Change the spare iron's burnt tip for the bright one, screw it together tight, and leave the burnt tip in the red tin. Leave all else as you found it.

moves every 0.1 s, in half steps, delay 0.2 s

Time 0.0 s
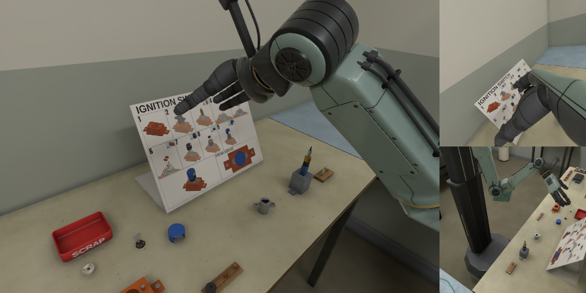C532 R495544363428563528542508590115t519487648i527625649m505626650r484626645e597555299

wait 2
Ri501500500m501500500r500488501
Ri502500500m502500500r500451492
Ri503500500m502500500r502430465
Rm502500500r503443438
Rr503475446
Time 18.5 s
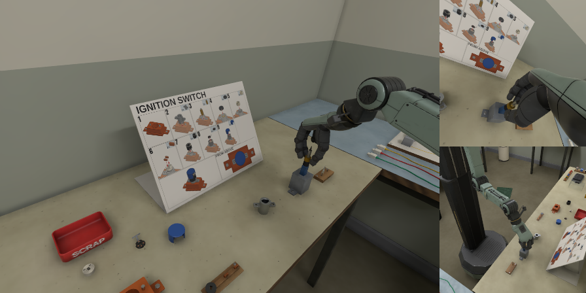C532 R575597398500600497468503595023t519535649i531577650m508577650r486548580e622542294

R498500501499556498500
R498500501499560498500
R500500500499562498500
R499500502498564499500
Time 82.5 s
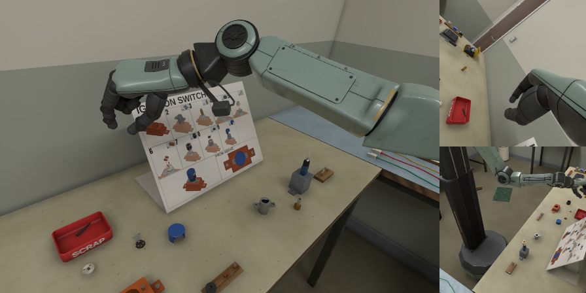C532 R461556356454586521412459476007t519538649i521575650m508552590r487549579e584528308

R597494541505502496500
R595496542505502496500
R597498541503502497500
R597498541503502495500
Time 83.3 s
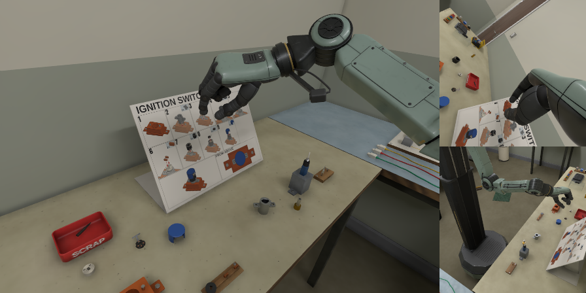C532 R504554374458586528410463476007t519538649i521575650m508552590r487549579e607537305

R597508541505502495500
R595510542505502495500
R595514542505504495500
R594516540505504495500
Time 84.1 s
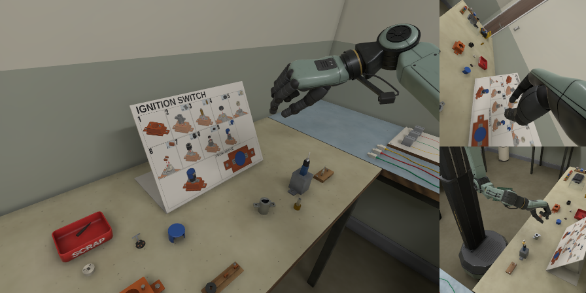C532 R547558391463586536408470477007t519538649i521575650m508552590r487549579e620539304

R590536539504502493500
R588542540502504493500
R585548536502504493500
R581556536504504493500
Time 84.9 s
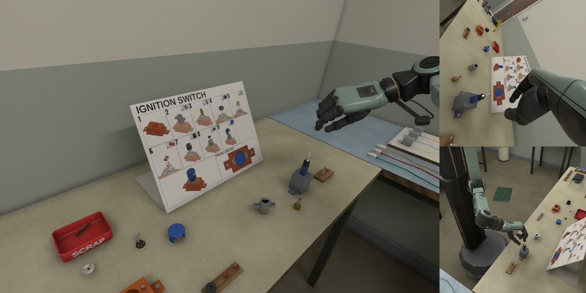C532 R586578408471586542405478480007t519538649i521575650m508552590r487549579e629538309

R535594515504504493500
R523598508504504493500
R511598503504504493500
R504582501
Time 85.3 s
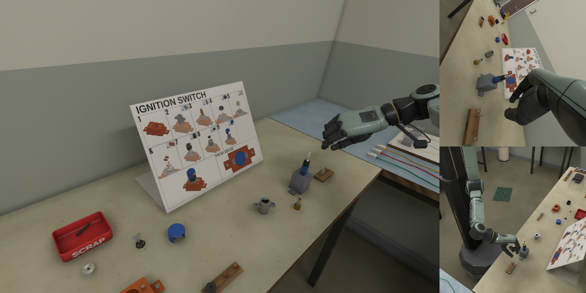C532 R597597413475586545403482481007t519538649i521575650m508552590r487549579e632537313

R502564499
R499542498
R500524500
R500512500
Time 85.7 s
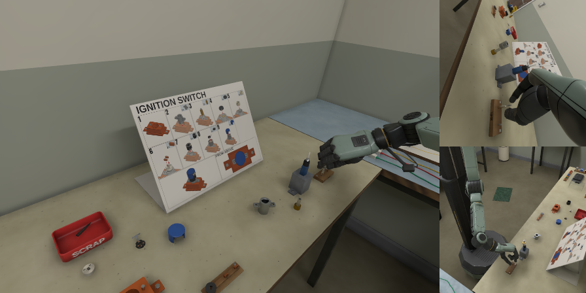C532 R599616413478586547403485482007t519538649i521575650m508552590r487549579e632535318

hold
hold
hold
hold
R498500499t500505500i500497500
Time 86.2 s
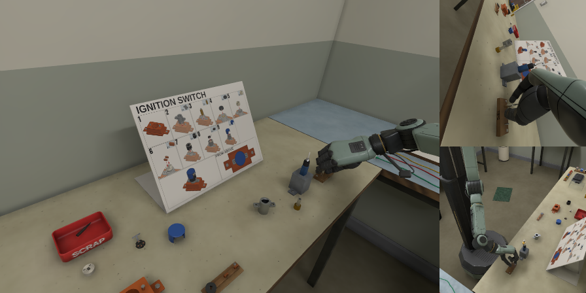C532 R599619413479586547403486482007t519538649i521575650m508552590r487549579e632534320

Rt500507500i500495500
R498500501i500495500
Rt500502499i500498499
Rt500504499i500496499m500500498r500500498
Rt500504499i500497499m500500496r500500497
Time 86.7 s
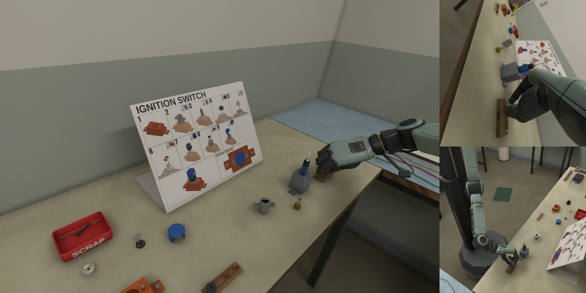C532 R598619413479586547403486482000t519544649i521571650m508552590r487549579e632534320

Rr500500497
Rm500500497r500500497
Ri500499500m500500498
Rm500500498
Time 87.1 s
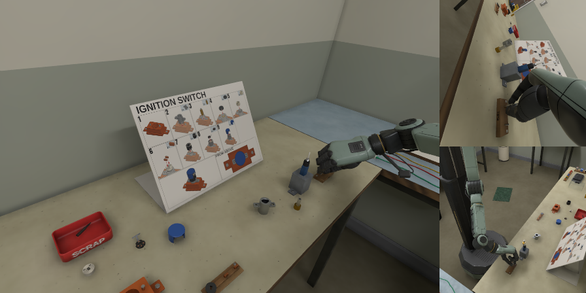C532 R598619413479586547403486482000t519545649i522568650m508552586r487549576e632534320

R500498500
R500494500i500498500
R500494500
R500494500t500503499r500501499
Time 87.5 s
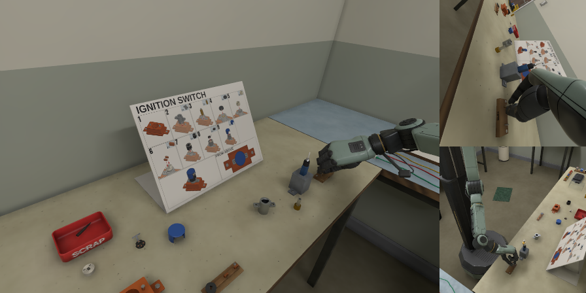C532 R598619413479586547403486482000t519545649i522568650m508553584r487549575e632534320

Ri500497499
Ri500498499
Rm500500501r500500501
hold
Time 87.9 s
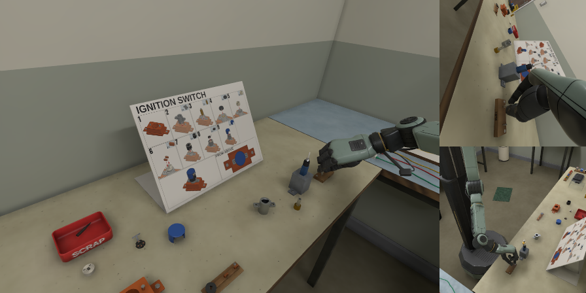C532 R598618413479586547403486482000t519546649i522568650m508552584r487550574e632534319

Rt501503499i501497499
hold
R499498498m500500499
R499486498r500500499
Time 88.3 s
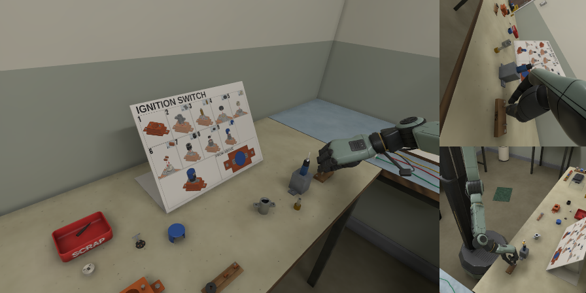C532 R598618413479586547403486482000t519546648i522568650m508552585r487550575e632534319

R498472501
R498454499500498500500
R495438497500494500500
R485426492500490500500
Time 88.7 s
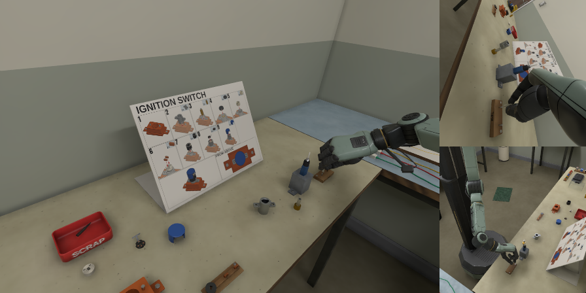C532 R598613413479586547403486482000t520546648i522568650m508553584r487550574e632535317

R473416485500488500500
R462416477500488500500
R453422472498488501500
R443432466498488501500
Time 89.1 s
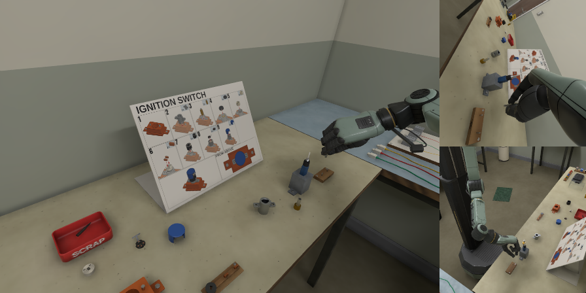C532 R594596411476586546404487475000t520546648i522568650m508553584r487550574e631537312

R437444460500488500500
R437470460501490502500
R442494464499490502500
R464514477
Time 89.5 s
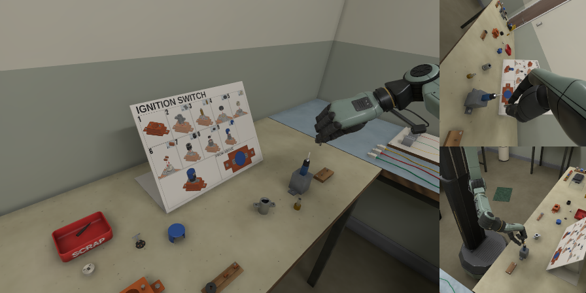C532 R581582403473586543406487467000t520546648i522568650m508553584r487550574e628539307

R488522493501496502500
R498516499
hold
R500500500
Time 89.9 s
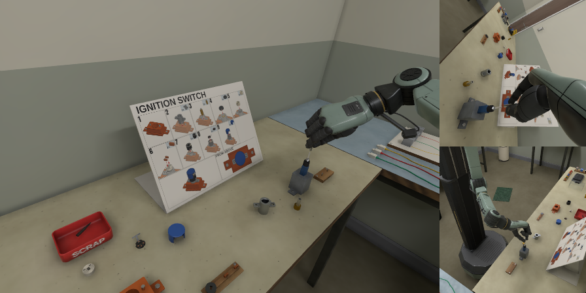C532 R575586398470586542408486463000t520546648i522568650m508553584r487550574e626540304

hold
hold
R502504501501500504500
R504510501502500508500
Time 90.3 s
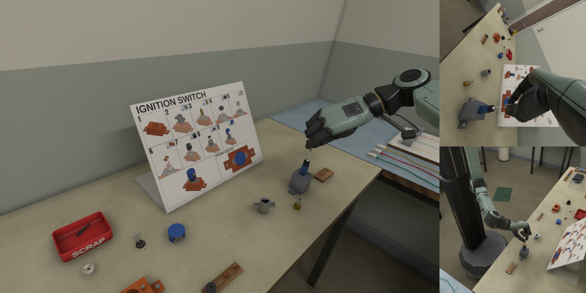C532 R575586398470586542408486463000t520546648i522568650m508553584r487550574e626540305

R504510499502500508500
R502510499
R500510500
R500508500
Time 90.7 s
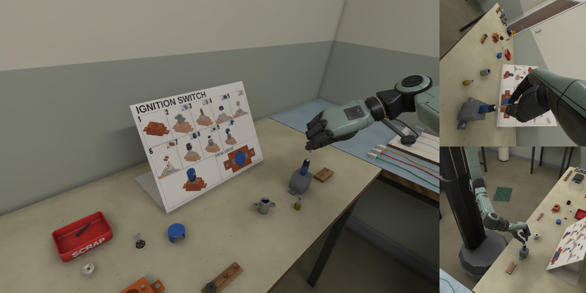C532 R575587399466584543409482463000t520546648i522568650m508553584r487550574e627540304

R500504500
hold
hold
R499508498
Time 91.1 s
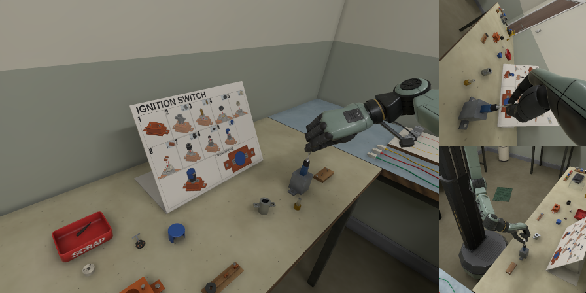C532 R575589399466584543409482463000t520546648i522568650m508553584r487550574e627540304

R499518498
R500518500
R501514502
hold
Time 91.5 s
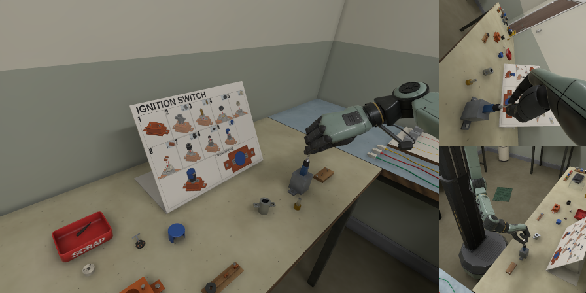C532 R575591398466584543409482463000t520546648i522568650m508553584r487550574e627540304

hold
R499500498
hold
hold
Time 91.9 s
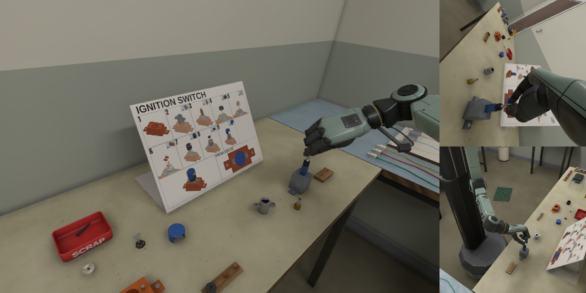C532 R575592399466584543409482463000t520546648i522568650m508553584r487550574e627540304

hold
Rt500501500i500499500
R500500500500502500500t500499500i500499500
R500500500500504500500i500501500
hold
R500500500500502500500t500499500i500502500
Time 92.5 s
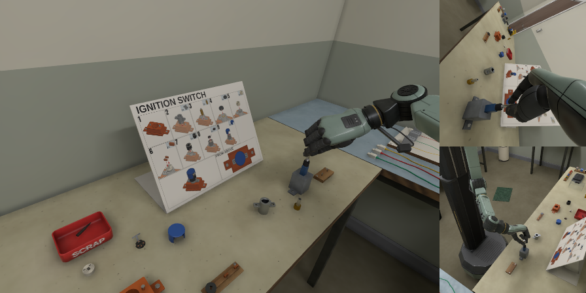C532 R575593399467584543409482464000t520545649i522568650m508553584r487550574e627540304

R500498500
R500488500500502500500t500495500i499505500
R500474500t500491500i498509500m500500503r500499503
R500464500t500488500i498511500r500499504
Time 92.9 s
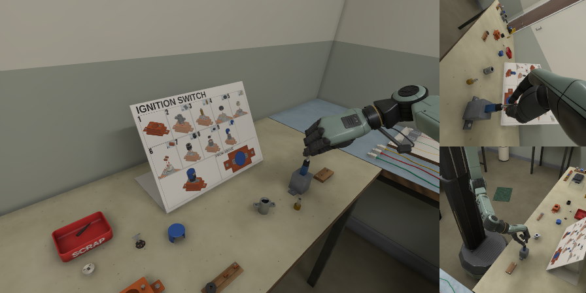C532 R575592398467584544408482465000t519544649i522570650m508553584r487550574e627540303

R500458500r500499504
R498462501m500500503r500500503
R498472501
R500486500
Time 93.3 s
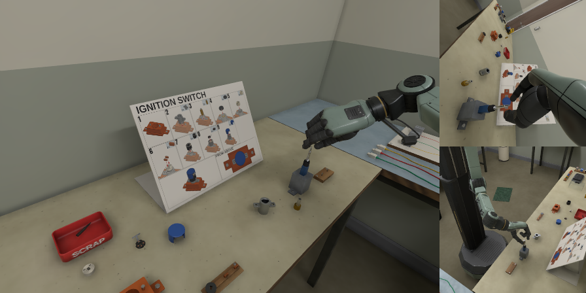C532 R575585398468584544408483466015t519532649i520581650m508553587r487548578e627540302

hold
R500500500
hold
hold
Rt500495501i500506501m499500505
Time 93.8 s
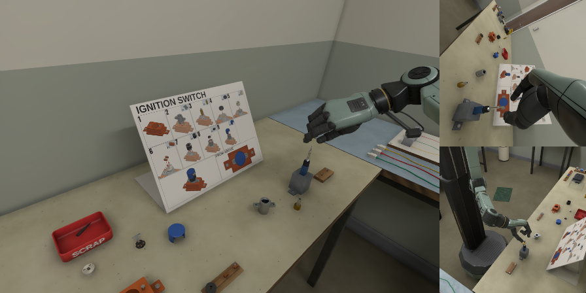C532 R575581398468584544408482466017t519531649i520582650m508552589r487549579e627540302

Rt500482503i502519503m498505526
Rt500468501i505532501m498532550
Rt500464498i509533498m499559552
Rt500474496i507522496m501559530
Ri505511497m502542508
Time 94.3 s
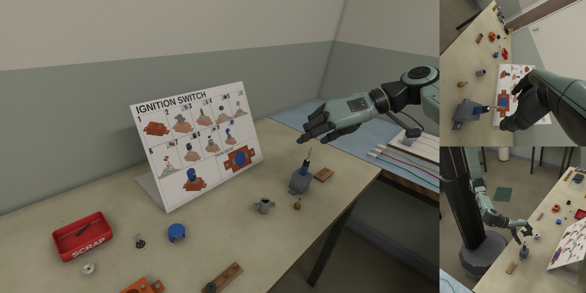C532 R575581398468584544408482466064t519506651i524609652m506570632r487549579e627540303

Ri502503499m502520500
hold
hold
R495510491493502498500t500507502i501499500m500498500
